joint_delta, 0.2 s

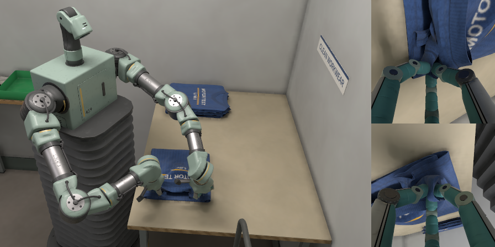R joints 55 29 -75 107 -125 88 72, 379 -8 852, -22 45 -87, -84 36 40, 4, tips 0 -14 144, 6 1 147, -10 3 146. L joints 83 -8 -122 42 134 -110 55, 556 74 852, -15 44 -88, -84 42 35, 3, tips 0 4 146, 10 -7 144, -8 -9 147. Torso joints 409. Base. Camera 974 -894 1936, -38 72 -58, 87 49 4

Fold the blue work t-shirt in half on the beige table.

R480513518477538480457522t500521488i467483471m532484473 L472467511432474470493525t500474482i474516480m532522471 T499
